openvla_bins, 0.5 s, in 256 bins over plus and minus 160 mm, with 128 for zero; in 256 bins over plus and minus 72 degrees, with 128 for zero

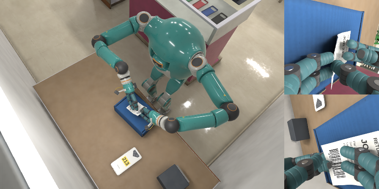R -38 73 1110, 31 93 20, -31 -10 95, 24, tips 0 -21 146, 12 20 147, -12 20 147. L 4 103 1112, -58 -19 79, -42 -77 -49, 0, tips 0 8 145, 12 -5 146, -12 -5 146. Base. Camera 1134, 6 -46 -89

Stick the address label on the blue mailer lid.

131 140 142 128 128 127 48 128 128 128 128 128 128 128 128 128 128 128 128 128 128 128 0 128 128 128 128 128 128 128 128 128 128 128 128
